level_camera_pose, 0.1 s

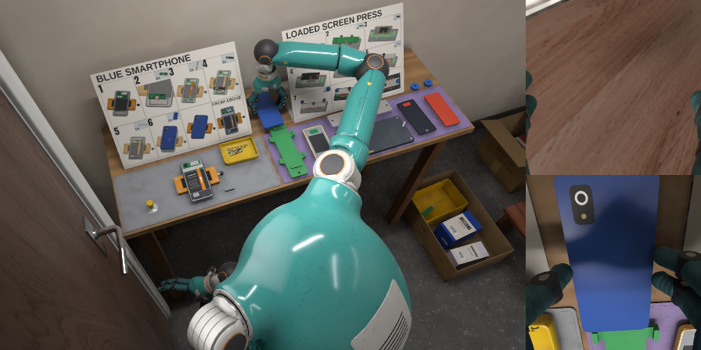R 20 1053 943, 2 100 2, 94 -2 34, 66, tips 0 -43 146, 12 40 147, -12 40 147. L -246 1309 376, -70 71 -11, 67 59 -45, 126, tips 0 75 145, 12 -74 147, -12 -74 147. Base. Camera 1903, 1 84 54, 100 -1 0
R505763486502600502594498534066t500500500i500500500m500500500 L438827344430571489567559455126t500500500i500500500m500500500 B500500500

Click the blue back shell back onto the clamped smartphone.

R510763473502600501594498534052t500503500i500498500m500498500
